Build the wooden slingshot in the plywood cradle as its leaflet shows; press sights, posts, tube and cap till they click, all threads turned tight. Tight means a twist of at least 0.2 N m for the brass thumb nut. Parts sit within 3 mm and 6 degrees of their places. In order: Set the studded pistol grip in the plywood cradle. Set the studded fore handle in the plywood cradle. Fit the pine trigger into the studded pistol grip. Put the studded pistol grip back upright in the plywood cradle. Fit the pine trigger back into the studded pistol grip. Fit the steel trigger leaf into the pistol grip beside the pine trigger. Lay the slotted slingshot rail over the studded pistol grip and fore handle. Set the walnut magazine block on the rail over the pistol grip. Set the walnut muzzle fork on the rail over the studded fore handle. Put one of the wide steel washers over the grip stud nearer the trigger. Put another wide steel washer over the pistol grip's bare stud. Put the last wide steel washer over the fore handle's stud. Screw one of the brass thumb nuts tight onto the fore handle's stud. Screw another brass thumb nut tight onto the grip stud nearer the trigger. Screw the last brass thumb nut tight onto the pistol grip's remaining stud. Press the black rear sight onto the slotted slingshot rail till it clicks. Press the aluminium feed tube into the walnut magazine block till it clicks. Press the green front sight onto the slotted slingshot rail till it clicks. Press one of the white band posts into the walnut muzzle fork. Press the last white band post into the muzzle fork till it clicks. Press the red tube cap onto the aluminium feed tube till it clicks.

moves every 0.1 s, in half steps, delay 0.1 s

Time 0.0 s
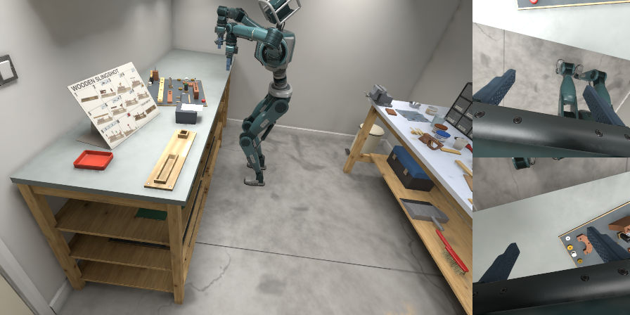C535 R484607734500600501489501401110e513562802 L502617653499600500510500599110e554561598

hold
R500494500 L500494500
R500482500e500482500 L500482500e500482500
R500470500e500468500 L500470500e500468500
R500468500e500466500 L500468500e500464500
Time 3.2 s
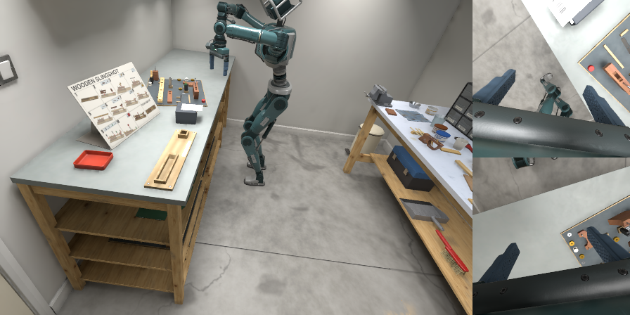C535 R483602738499600500480500402110e515557807 L487609599500600500437500578110e562562594

R485524576497556499500e518530566
R489530591497566499500e526532575
R493536602497574499500e536536583
R499540608497580499500e544540585
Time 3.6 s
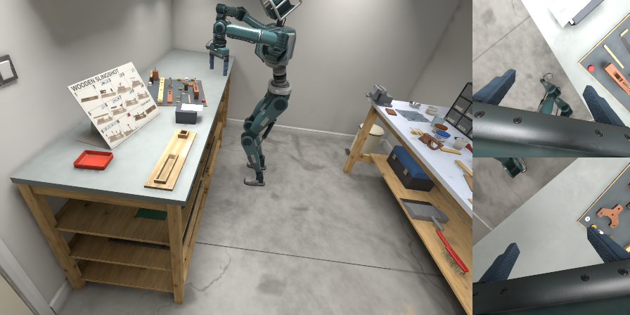C535 R481608755499600498440498420110e520564823 L487609599500600500437500578110e562562594

R508546611497584499500e553544585
R518548613499588498500e564542583
R527550612501588497500e572540578
R533550606500586496500e576538569
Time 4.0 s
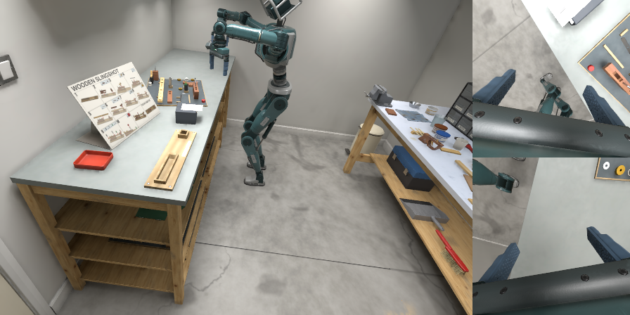C535 R483617778498600497405497470110e533573840 L487609599500600500437500578110e562562594

R540548597500582496500e578536560
R543544588502578496500e577530552
R545538576502570496500e570526540
R541534561503560498500e562522530
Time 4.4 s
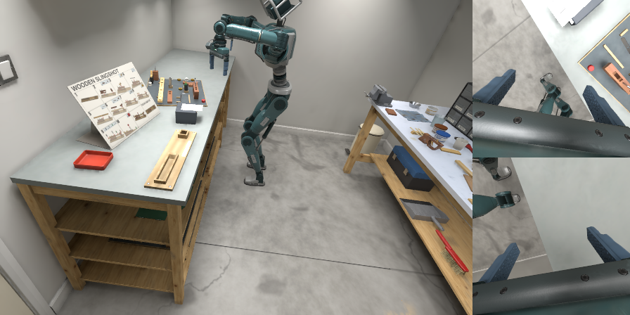C535 R492627799499600498404500528110e549580852 L487609599500600500437500578110e562562594

R536526548503548498500e554518524
R530520535502538499500
R522512524502526499500
R510506513
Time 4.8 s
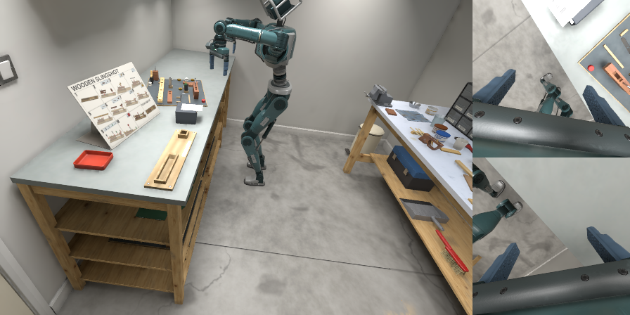C535 R499633808499600500419500559110e559583855 L487609599500600500437500578110e562562594

R502502503
R500500500500500500500
hold
R500500500
B501501502
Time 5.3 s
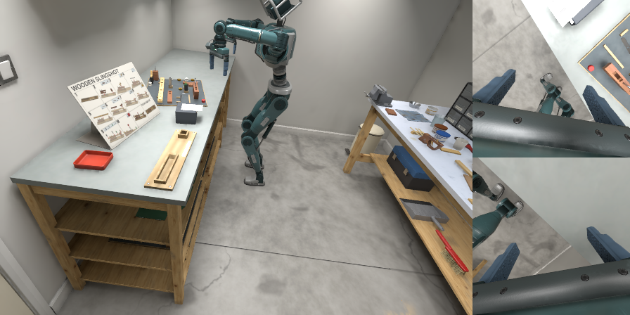C535 R500633809500600500421500561110e559583856 L487609599500600500437500578110e562562594

B502503509
B505507519
B508512531
L499502498 B511517542
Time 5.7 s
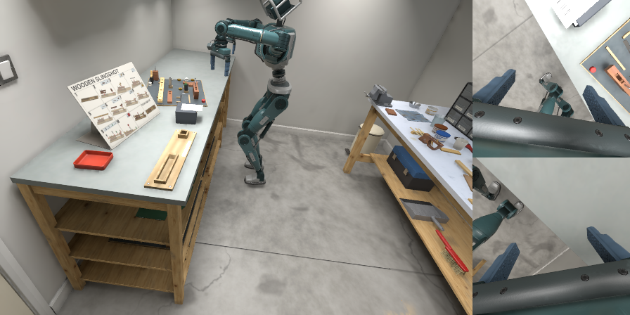C535 R495633804499600500418500558110e550583851 L491609594500600500434500575110e566562590

B513521551
B515524559
B516527567
B517529573
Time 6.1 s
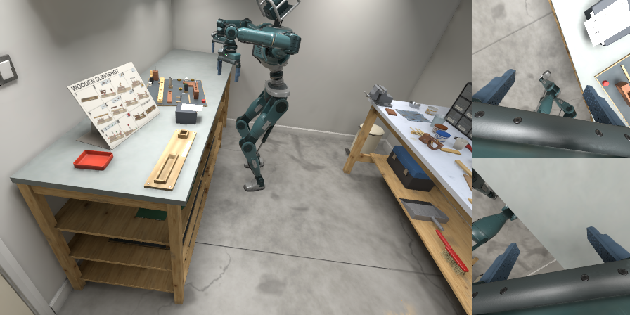C535 R477633780500600500410500544110e522583833 L506609571500600500423500564110e582562579

B518531577
B519532579
B519532581
B519532581
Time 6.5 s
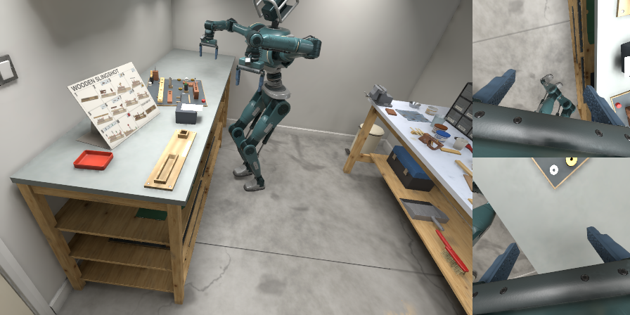C535 R459633740500600500403500522110e490583802 L534609543500600500411500545110e607562569

B518532579
B518530575
B517528570
B515525563
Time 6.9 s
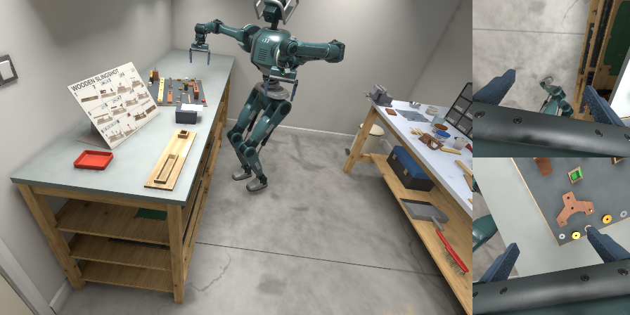C535 R450633697500600500400500499110e466583766 L568609523500600500403500523110e633562564

B513522555
B511518547
B509515537
B507510526
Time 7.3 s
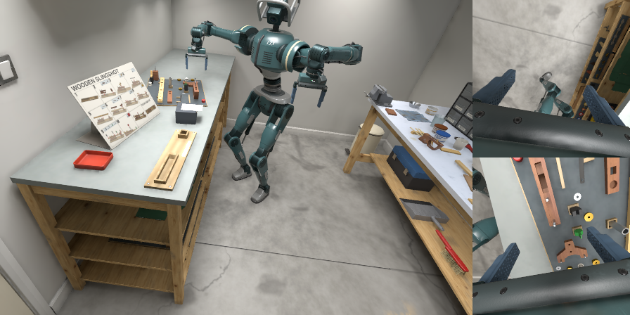C535 R450633667500600500401500484110e456583740 L594609514500600500400500508110e650562565

B504506515
hold
hold
hold
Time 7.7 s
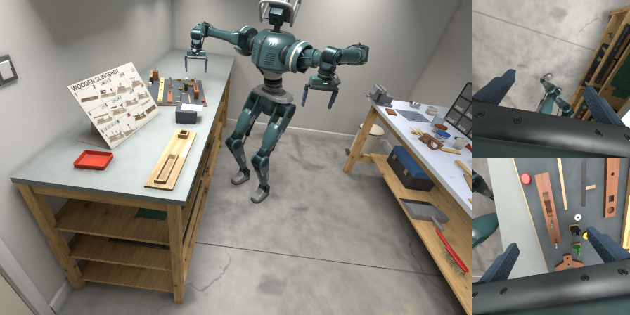C535 R450633660500600500402500480110e454583735 L600609512500600500400500504110e653562565

hold
hold
hold
hold
R500510500500500500460
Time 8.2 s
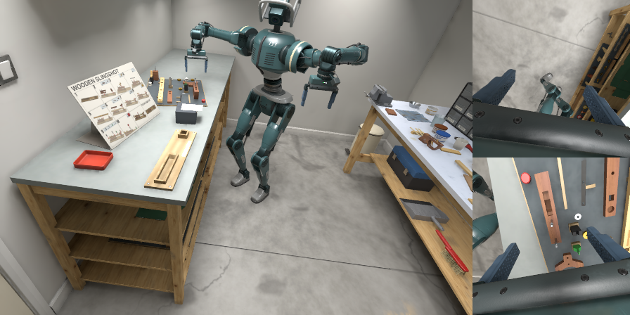C535 R450633660500600500402500480110e454583735 L600609512500600500400500504110e653562565

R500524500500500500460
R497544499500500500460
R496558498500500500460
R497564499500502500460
